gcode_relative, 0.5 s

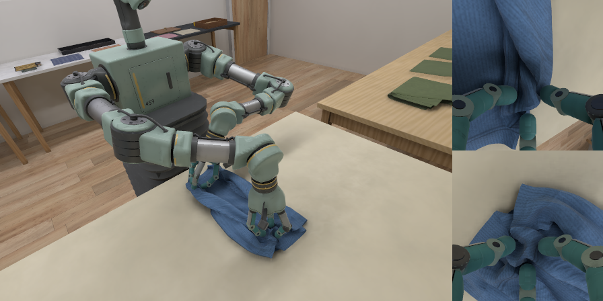R 649 -39 31, 14 0 -99, -99 -10 -14, 27, tips 0 -23 146, 18 11 146, -18 10 146. L 366 -69 35, 0 -59 -81, 50 -70 51, 27, tips 0 23 146, 18 -10 146, -18 -10 146. Base. Camera 899 -369 601, -62 51 -59, 68 73 -8

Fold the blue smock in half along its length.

T1 G91 G1 X-2.1 Y-1.6 Z22.9 A0.0 B0.0 C0.0 S34.2
T1 M100 (thumb) 0.0 2.4 0.9
T1 M100 (index) -2.7 -1.5 1.1
T1 M100 (middle) 2.5 -1.8 0.6
T2 G91 G1 X-5.0 Y15.4 Z21.4 A1.1 B-0.2 C0.0 S31.5
T2 M100 (thumb) 0.0 -3.1 0.4
T2 M100 (index) -2.7 0.9 -0.4
T2 M100 (middle) 2.7 1.5 0.5
